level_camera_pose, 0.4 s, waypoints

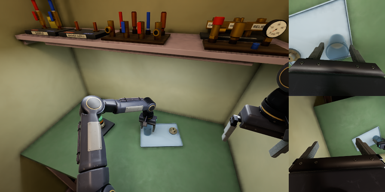R 307 326 195, 0 100 0, -91 0 41, 110. L 23 688 531, 0 100 0, -94 0 33, 74. Base. Camera 742, 0 60 80, 100 0 0
R577582299500600500409500541110 L506672383500600500406500533074 B500500500

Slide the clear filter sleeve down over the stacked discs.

L506672383500600500406500533059
